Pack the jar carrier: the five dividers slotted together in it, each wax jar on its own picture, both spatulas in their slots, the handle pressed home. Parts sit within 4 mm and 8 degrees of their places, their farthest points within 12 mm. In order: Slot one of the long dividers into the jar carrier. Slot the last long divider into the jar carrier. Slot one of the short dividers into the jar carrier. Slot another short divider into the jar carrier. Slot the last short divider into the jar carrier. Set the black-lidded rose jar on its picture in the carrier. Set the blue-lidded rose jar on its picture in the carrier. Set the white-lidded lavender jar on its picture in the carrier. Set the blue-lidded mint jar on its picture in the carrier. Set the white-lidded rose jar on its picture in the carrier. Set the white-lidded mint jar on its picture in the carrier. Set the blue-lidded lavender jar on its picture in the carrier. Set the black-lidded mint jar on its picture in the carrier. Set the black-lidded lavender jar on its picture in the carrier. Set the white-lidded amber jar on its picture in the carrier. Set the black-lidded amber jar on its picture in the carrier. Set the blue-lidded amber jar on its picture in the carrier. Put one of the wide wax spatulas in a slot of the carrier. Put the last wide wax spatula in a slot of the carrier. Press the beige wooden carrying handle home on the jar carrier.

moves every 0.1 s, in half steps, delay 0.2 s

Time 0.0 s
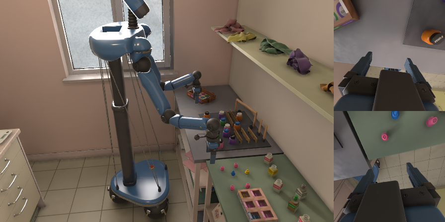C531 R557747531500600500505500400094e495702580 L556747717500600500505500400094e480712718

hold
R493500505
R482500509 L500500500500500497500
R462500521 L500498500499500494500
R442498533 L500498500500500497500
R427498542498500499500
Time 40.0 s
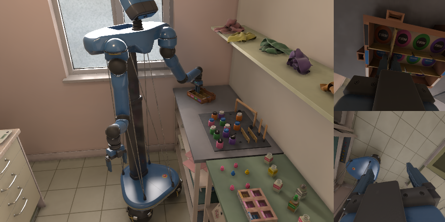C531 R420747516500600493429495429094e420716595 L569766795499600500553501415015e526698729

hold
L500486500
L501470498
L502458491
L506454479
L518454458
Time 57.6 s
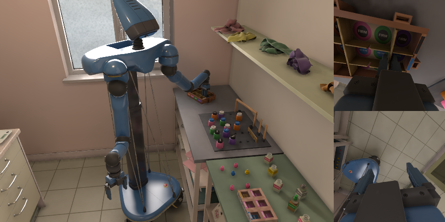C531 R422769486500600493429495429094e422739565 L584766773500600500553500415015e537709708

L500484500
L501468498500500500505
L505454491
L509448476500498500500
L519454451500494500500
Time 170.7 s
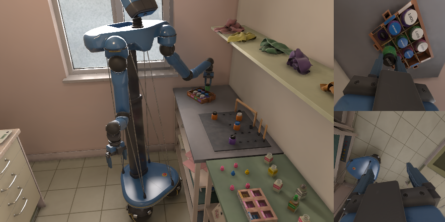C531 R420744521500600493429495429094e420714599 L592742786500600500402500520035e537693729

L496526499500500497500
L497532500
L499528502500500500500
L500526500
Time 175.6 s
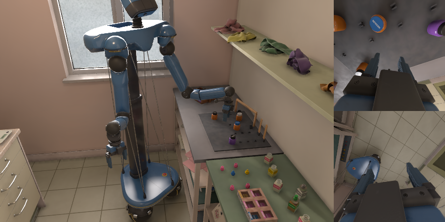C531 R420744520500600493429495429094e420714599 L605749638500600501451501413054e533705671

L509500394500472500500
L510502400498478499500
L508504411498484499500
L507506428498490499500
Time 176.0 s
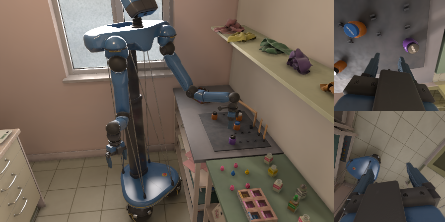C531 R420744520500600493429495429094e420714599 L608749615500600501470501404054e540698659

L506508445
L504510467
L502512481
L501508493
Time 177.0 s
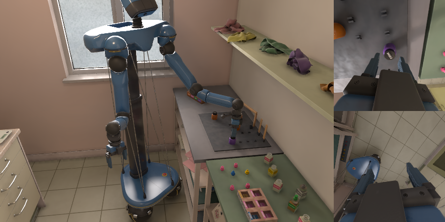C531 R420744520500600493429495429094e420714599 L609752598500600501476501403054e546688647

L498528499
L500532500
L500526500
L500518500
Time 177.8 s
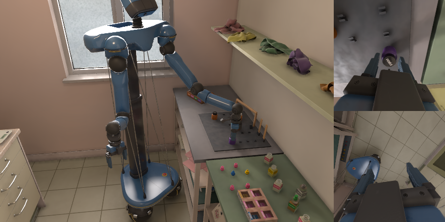C531 R420744520500600493429495429094e420714599 L609761598499600500477500403054e548686646

L500500500500500500460
L500500500500500500460
L500498500500500500464
hold
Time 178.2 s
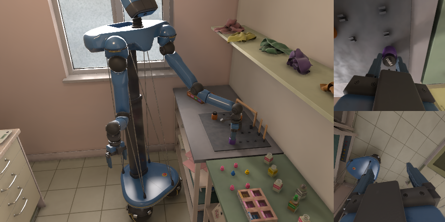C531 R420744520500600493429495429094e420714599 L609761598499600500477500403036e548686646

hold
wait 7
L499482502
L499462504
L497438516500504500500
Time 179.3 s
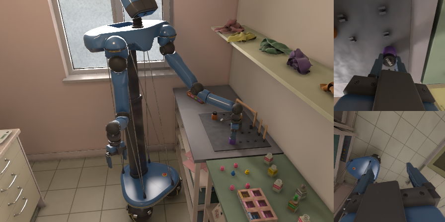C531 R420744520500600493429495429094e420714599 L609760598499600500477500403035e548686646

L496422533500508500500
L496426562500516500500
L495442586500524500500
L495462601500528500500
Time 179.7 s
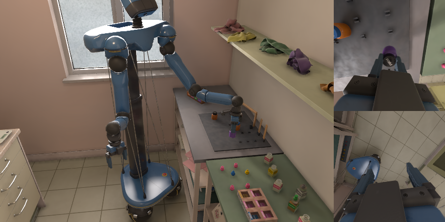C531 R420744520500600493429495429094e420714599 L609746603500600500473500404035e545691650

L494480609502530501500
L494492611502530501500
L494498611502528501500
L493500610501528498500
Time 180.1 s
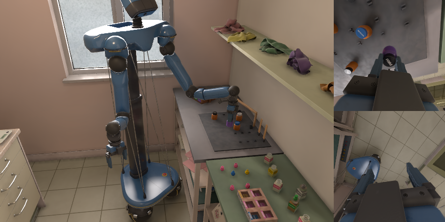C531 R420744520500600493429495429094e420714599 L607739625500600500453500412035e540699661

L493500610499530494500
L494500611499530492500
L494500611501528493500
L496500610502528494500
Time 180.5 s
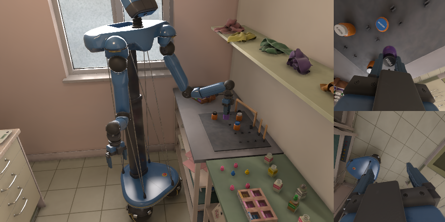C531 R420744520500600493429495429094e420714599 L606739649502600499435501424035e534705673

L496500610504528495500
L496500610505528497500
L496498610505528497500
L494498611507530498500
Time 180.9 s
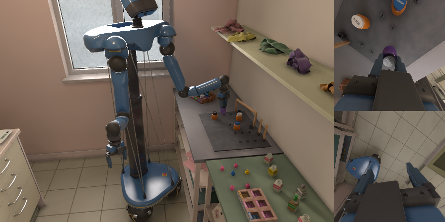C531 R420744520500600493429495429094e420714599 L605739674507600499420505440035e527709682

L494498611506530499500
L493500610504528501500
L494500609506528502500
L494498609505528504500
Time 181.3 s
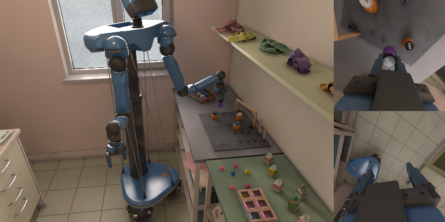C531 R420744520500600493429495429094e420714599 L604739698508600501409507459035e525710689

L494498609505528504500
L493498610503528505500
L493498610502528507500
L493498610499530507500
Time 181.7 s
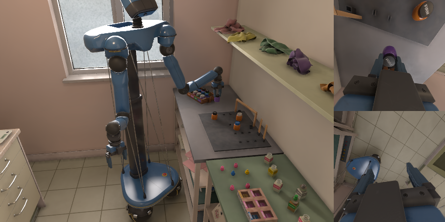C531 R420744520500600493429495429094e420714599 L602739723505600502402505480035e527708697

L493498607498530506500
L493498610499528504500
L494500609502528501500
L493500600502524501500
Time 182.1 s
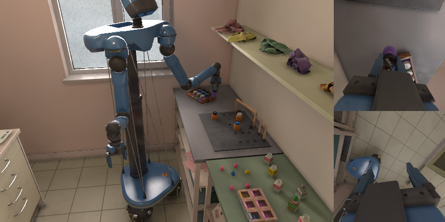C531 R420744520500600493429495429094e420714599 L601739747500600500400500502035e533704707

L495502589501518498500
L496506571501510498500
L497508554
L499510536
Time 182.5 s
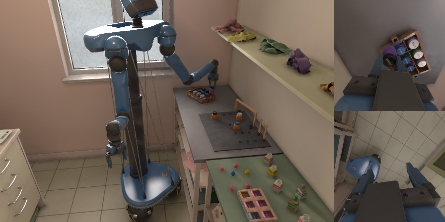C531 R420744521500600493429495429094e420714599 L599740768500600500402500518035e537698719

L498510519
L499506507
hold
hold
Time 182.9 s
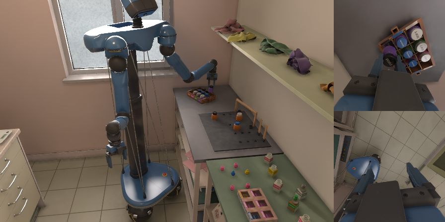C531 R420744521500600493429495429094e420714599 L599743775500600501402500519035e538695723

hold
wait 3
L501512498500502500500
L503526497
L500530497
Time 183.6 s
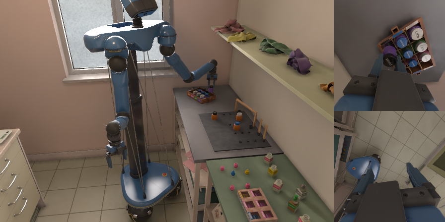C531 R420744520500600493429495429094e420714599 L599743775500600501402500519035e538695723

L500528500
L500526500
L500526500
L500530500
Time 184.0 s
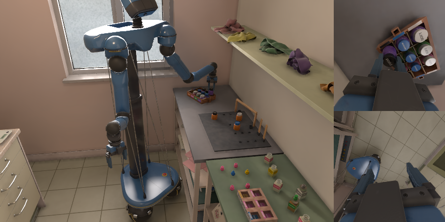C531 R420744520500600493429495429094e420714599 L599750775500600501402500519035e538696723

L500530500
L500526500
L500522500
L498516499
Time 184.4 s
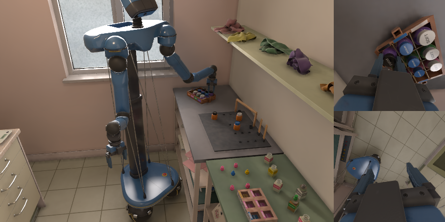C531 R420744520500600493429495429094e420714599 L599757775500600501402500519035e538696723

L500510500500500500510
L500504500500500500507
hold
hold
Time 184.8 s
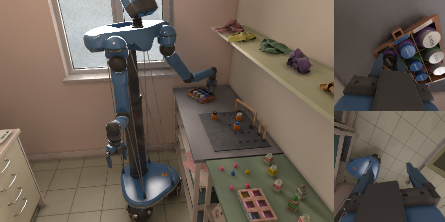C531 R420744520500600493429495429094e420714599 L599760775500600501402500519035e538695723

hold
hold
hold
hold
hold
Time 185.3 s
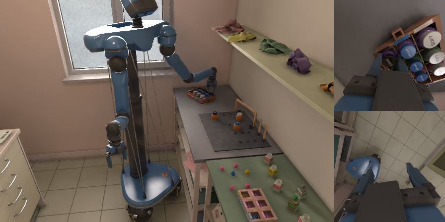C531 R420744520500600493429495429094e420714599 L599760775500600501402500519042e538695723

L500486500
L500474497500500500512
L502462491
L504458480499498502500
L510464459499488502500
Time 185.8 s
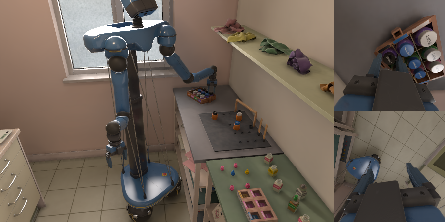C531 R420744521500600493429495429094e420714599 L599756774500600501402500519042e538696723

L514476445500476500500
L516486439500468500500
L517492441500464500500
L515498443500464500500
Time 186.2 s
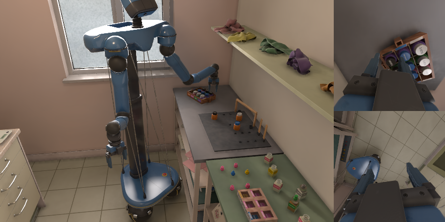C531 R420744520500600493429495429094e420714599 L602749765500600501400500507054e538698718

L515500443500464500500
L515500443497464500500
L517498444498464499500
L519500445500464500500
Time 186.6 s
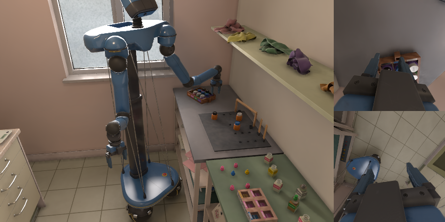C531 R420744520500600493429495429094e420714599 L605749752500600501402500479054e537701712

L518500443500466500500
L520500444500464500500
L520500444500464500500
L520500444498464499500
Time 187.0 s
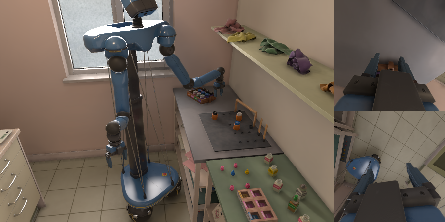C531 R420744520500600493429495429094e420714599 L610749739500600501411500454054e538702707

L521500445498464499500
L523498446499464502500
L523498446499464502500
L523500446500464500500
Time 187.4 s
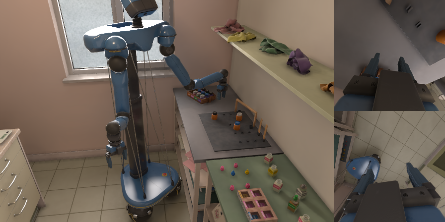C531 R420744520500600493429495429094e420714599 L614749727500600501428500431054e539702702

L524500445498464499500
L524498445498464499500
L526500446500464500500
L527500447500464500500
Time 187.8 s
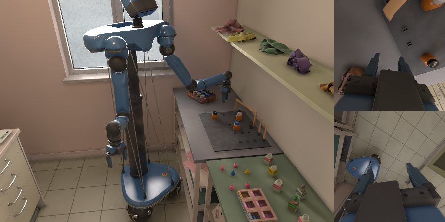C531 R420744520500600493429495429094e420714599 L620749715500600500449500414054e542701698

L527498447500464500500
L527500447500466500500
L529500449498464499500
L528498450498464499500
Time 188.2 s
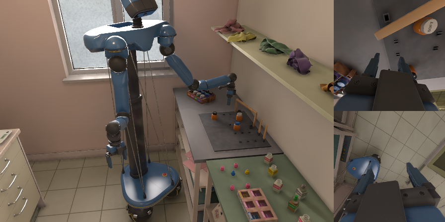C531 R420744520500600493429495429094e420714599 L625749703499600500475500403054e546699694

L529498449500464500500
L529500449500464500500
L530500450498464499500
L530500447498466499500
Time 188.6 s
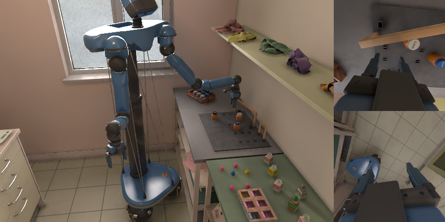C531 R420744520500600493429495429094e420714599 L632749692499600500502500400054e552695690

L531502446500470500500
L529506452500480500500
L524510461500490500500
L516512474
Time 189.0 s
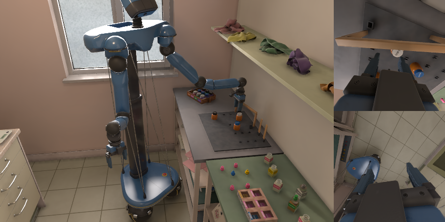C531 R420744520500600493429495429094e420714599 L639749680499600500526500403054e558690685

L507512488
L503508497
hold
hold
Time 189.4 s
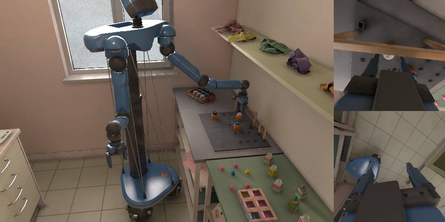C531 R420744520500600493429495429094e420714599 L642752675499600500528500404054e563685682

hold
hold
L499508502501498498500
L499518502
L499524502
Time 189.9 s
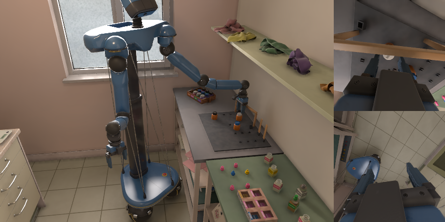C531 R420744520500600493429495429094e420714599 L642752675500600500529500404054e563685682

L499526502
L499522502
L500514500
hold
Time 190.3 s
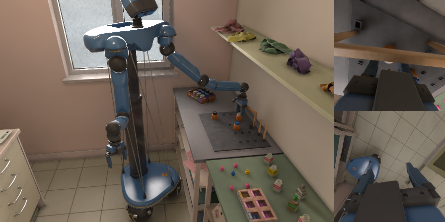C531 R420744520500600493429495429094e420714599 L641758676500600500529500404054e563685682

hold
L500500500500500500460
L500500500500500500460
L502498501500500500460
hold
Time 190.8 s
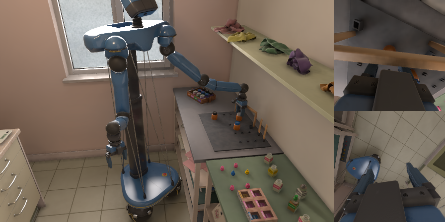C531 R420744520500600493429495429094e420714599 L641759676500600500529500404054e563684682

L500500500500500500460
L500500500498500499464
hold
hold
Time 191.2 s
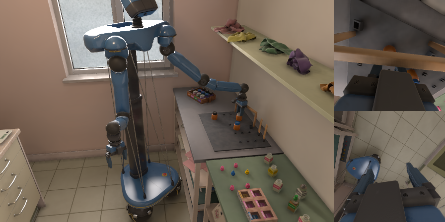C531 R420744520500600493429495429094e420714599 L642759676500600500529500404035e564684682

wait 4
L500502500
hold
hold
L500490500
L499474502
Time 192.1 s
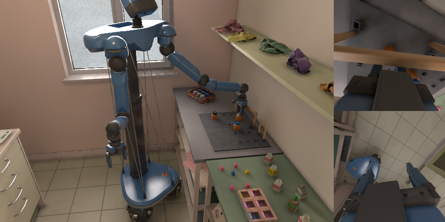C531 R420744520500600493429495429094e420714599 L642759676500600500529500404035e563684682

L492454509
L482440519
L465446536
L451464553
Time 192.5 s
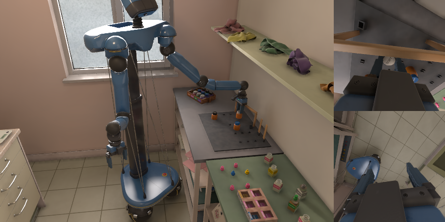C531 R420744520500600493429495429094e420714599 L641752677501600500529499404035e561687682

L449484556
L453498552
L462506544
L472510531
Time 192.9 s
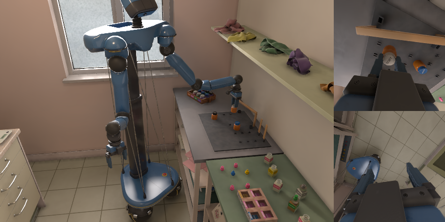C531 R420744520500600493429495429094e420714599 L631746688501600499529499404035e552695687

L482512519
L490512510
L496506505
hold
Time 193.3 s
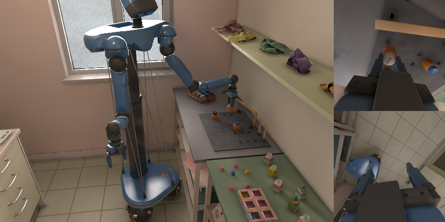C531 R420744520500600493429495429094e420714599 L625748694501600500529499404035e546699690

hold
hold
B497502500
B490508500
B481516500
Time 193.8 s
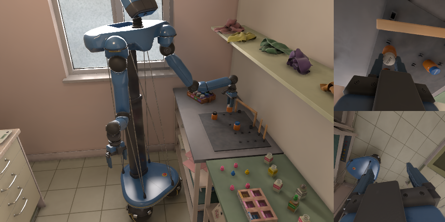C531 R420744520500600493429495429094e420714599 L625749694501600500529500404035e545700690

B475521500
B475521500
B480517500
B490509500
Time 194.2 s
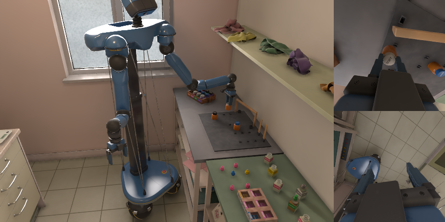C531 R419745531500600493429495429094e419714608 L624749704500600500529500404035e545700699

hold
hold
hold
hold
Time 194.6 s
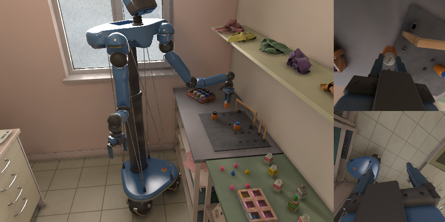C531 R418743538500600492429495429094e418714616 L624749712501600499529499404035e544700707

hold
hold
hold
hold
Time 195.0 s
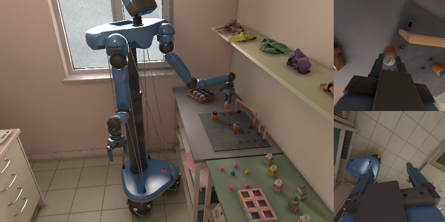C531 R418744536500600493429495429094e418714615 L624749710501600500529500404035e544700705

hold
L497484497
L492468509
L478460531500506500500
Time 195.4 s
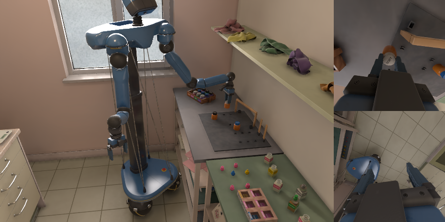C531 R419744536500600493429495429094e418714615 L624749710500600500529500404035e544700706

L461458551500514500500
L447466565500520497500
L438476576501526493500
L434486581505528491500
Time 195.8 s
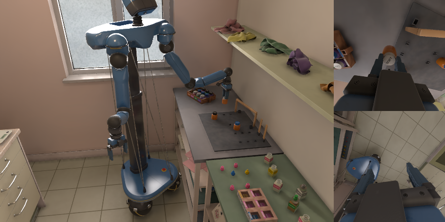C531 R419744537500600493429495429094e418714615 L618740718502600500522499403035e541701708

L433494582506528492500
L433498585507528495500
L435500586507528495500
L433500585507528498500
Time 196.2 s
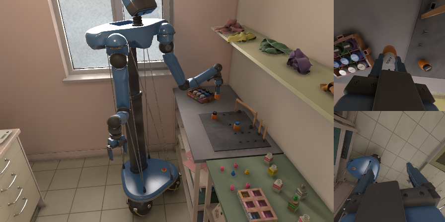C531 R418744536500600493429495429094e418714615 L603738736508600501501501400035e529707713

L432500584507528501500
L432500584507528501500
L433500585507530501500
L432498584507528504500
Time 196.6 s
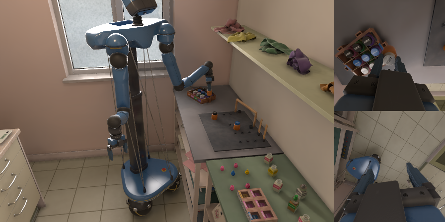C531 R418744537500600493429495429094e418714615 L588738754510599504480506402035e519710716

L432498584506528505500
L432500584506528505500
L435500583506528505500
L438502576503526505500
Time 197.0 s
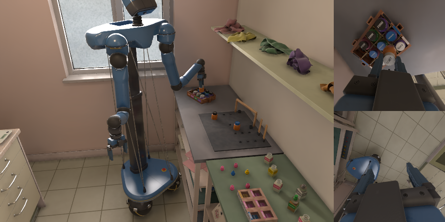C531 R418744536500600493429495429094e418714615 L573738773509599506459509409035e514711719

L444504568501520506500
L456506554499512507500
L466508542498506506500
L477512525496502505500
